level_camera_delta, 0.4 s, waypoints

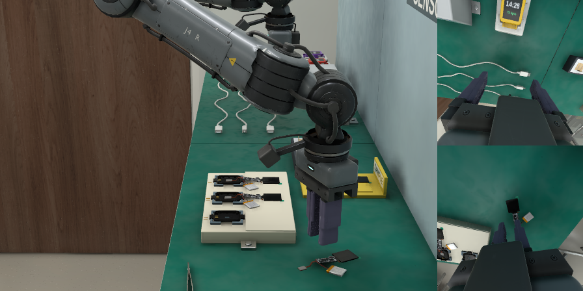R 150 476 902, 0 100 0, 40 1 -92, 21. L 135 412 1535, 0 100 0, -3 0 -100, 94. Base. Camera 521, 0 35 94, 100 1 0

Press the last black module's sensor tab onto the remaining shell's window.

R509516488499496500500 L500500500500500500500 B500500500
